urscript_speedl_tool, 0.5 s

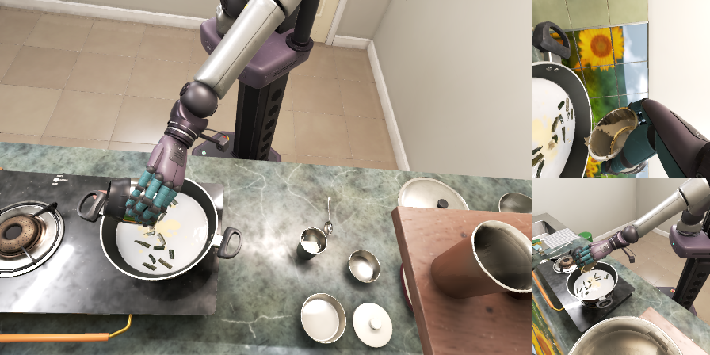R -162 590 283, -65 61 -46, 30 -35 -89, 85, tips 18 -6 125, 20 95 126, 4 93 126, -13 91 122, -28 90 109. Camera 1724, 12 85 52, 99 -14 0

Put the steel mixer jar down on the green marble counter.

speedl(in_tool([-0.009, -0.006, 0.006, 0.01, 0.14, 0.19]), a=5)
rq_move(69)
set_thumb([-0.004, 0.000, 0.001])
set_index([0.000, 0.000, 0.000])
set_middle([0.000, 0.000, 0.000])
set_ring([0.000, 0.000, 0.000])
set_little([0.000, 0.000, 0.000])
